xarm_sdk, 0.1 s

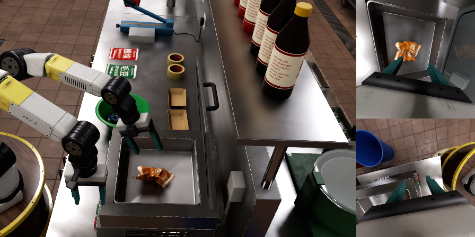R 224 -516 297, 0 0 -100, -71 71 0, 65. L 505 -473 286, 23 -34 -91, 52 -75 41, 80. Camera -106 -1097 1224, 57 47 -67, 69 -72 8
right.set_servo_cartesian([223.6, -516.4, 296.7, -180.0, -0.1, -135.1])
right.set_gripper_position(501)
left.set_servo_cartesian([504.5, -472.8, 285.8, 155.8, 0.2, 35.1])
left.set_gripper_position(617)

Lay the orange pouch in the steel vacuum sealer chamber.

right.set_servo_cartesian([223.4, -516.1, 296.9, -179.9, -0.1, -135.1])
left.set_servo_cartesian([478.0, -440.9, 313.8, 156.0, 0.2, 35.1])
